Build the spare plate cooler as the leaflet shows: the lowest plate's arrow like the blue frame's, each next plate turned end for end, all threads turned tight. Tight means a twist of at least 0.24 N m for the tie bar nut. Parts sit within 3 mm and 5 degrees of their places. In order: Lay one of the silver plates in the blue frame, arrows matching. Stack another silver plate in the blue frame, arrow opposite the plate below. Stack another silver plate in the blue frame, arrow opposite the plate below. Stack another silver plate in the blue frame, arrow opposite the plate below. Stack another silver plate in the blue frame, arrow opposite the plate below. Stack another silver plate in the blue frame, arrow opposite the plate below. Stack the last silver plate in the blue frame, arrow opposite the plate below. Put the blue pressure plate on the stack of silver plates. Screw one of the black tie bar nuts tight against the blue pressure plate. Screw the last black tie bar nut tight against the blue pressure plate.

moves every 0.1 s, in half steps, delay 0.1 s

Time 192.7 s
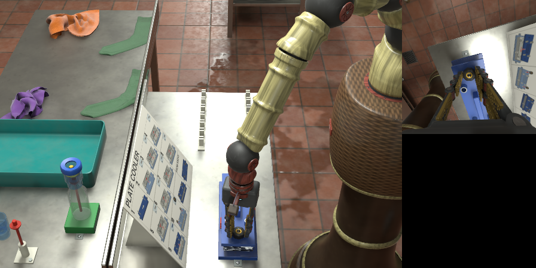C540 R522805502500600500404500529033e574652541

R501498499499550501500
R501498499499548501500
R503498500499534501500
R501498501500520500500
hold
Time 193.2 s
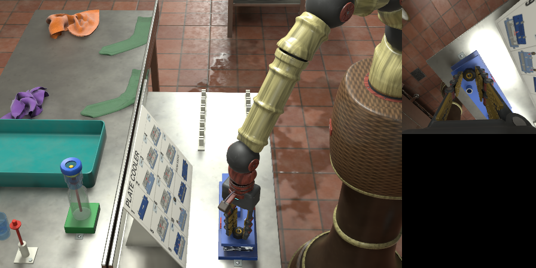C540 R522805502499600500417499556033e574652541

hold
R501498501497504500510
R501498501497504500509
hold
R501498501500502500500
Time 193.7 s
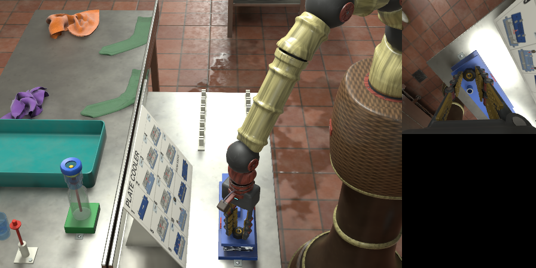C540 R522805502500600500418500558038e574652541

hold
R504494501
R504490501
R503468503
R503438503500500500538
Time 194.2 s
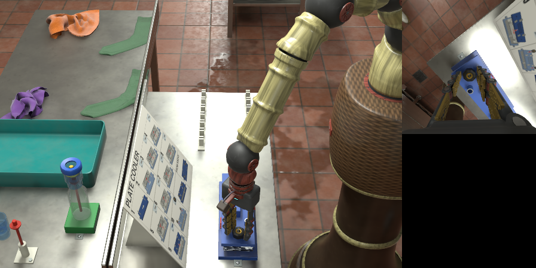C540 R522803502500600500418500558042e575651542

R507402501
R521380501500498500500
R548376500500494500500
R576390499500490500500
R600414498501488499500
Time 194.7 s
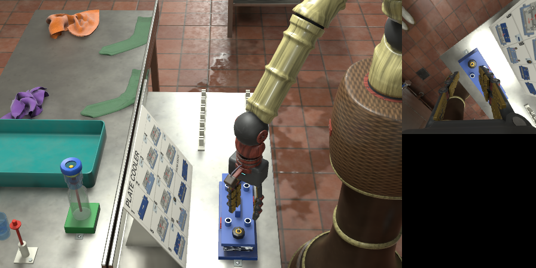C540 R530777501499600499417499555062e587631548

R609436497501486499500
R595458498501486499500
R569474501500488497500
R537488502
hold
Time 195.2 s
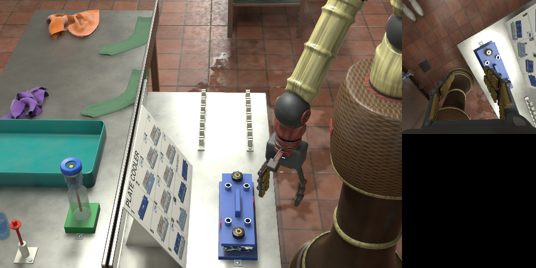C540 R550767501499600499412499547080e601620552

R503498503501500499500
hold
hold
hold
R504496501
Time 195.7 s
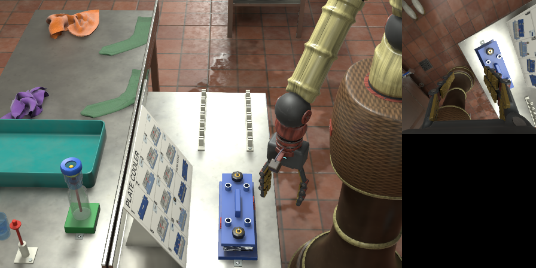C540 R550768501499600500412499547080e601620552

hold
R501496501
hold
hold
hold
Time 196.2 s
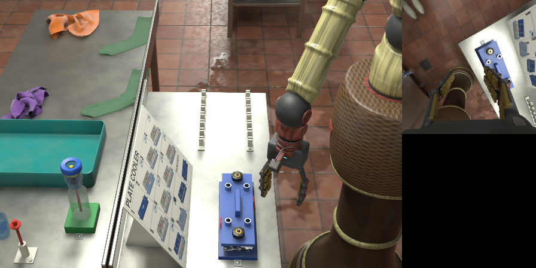C540 R550767501500600500412499547080e601620552

hold
hold
hold
hold
hold
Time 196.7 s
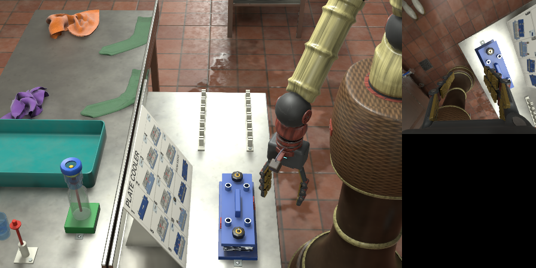C540 R550767501499600500412499547080e601620552

done
